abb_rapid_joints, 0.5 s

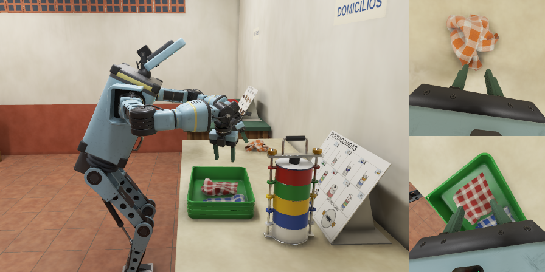R joints 109 79 -81 100 99 -83 -43, 469 -453 148, 9 21 -97, 89 -46 -1, 60. L joints 107 18 -90 70 63 -69 55, 681 101 71, 42 -2 -91, -4 -100 1, 38. Torso joints 412. Base. Camera 264 -1730 580, 9 96 -25, 100 -9 0
T_ROB_R: MoveAbsJ [109.2,79.5,-81.0,99.8,98.7,-83.3,-42.7], vmax, fine, tool0;
T_ROB_R: g_MoveTo 59.5;
T_ROB_L: MoveAbsJ [107.1,18.4,-90.3,70.2,63.0,-68.6,55.0], vmax, fine, tool0;
T_ROB_L: g_MoveTo 38.1;
Set_torso [412.2];
Set_base [0.0,0.0,0.0];

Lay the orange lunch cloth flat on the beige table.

T_ROB_R: MoveAbsJ [103.7,76.0,-77.8,106.2,108.4,-72.8,-45.2], vmax, fine, tool0;
T_ROB_L: MoveAbsJ [104.5,16.9,-90.9,67.6,60.7,-66.2,55.4], vmax, fine, tool0;
Set_base [-0.1,0.1,0.0];
